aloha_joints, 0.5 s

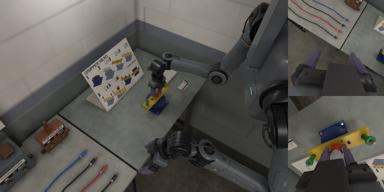R joints 11 3 15 79 -70 -90 -89, 451 -282 119, 0 0 -100, 59 81 0, 44. L joints -22 7 -7 136 9 -79 0, 399 237 305, 57 0 -82, 0 -100 0, 94. Torso joints 692. Base. Camera 321 598 1116, 15 -64 -76, -97 -23 0
[-0.386, 0.124, -0.114, 2.381, 0.160, -1.386, 0.007, 1.00, 0.188, 0.047, 0.263, 1.378, -1.221, -1.578, -1.558, 0.47, 0.692, 0.000, 0.000, 0.000]

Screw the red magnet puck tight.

[-0.386, 0.125, -0.114, 2.380, 0.160, -1.386, 0.007, 1.00, 0.197, 0.058, 0.254, 1.365, -1.264, -1.569, -1.976, 0.47, 0.692, 0.000, 0.000, 0.000]
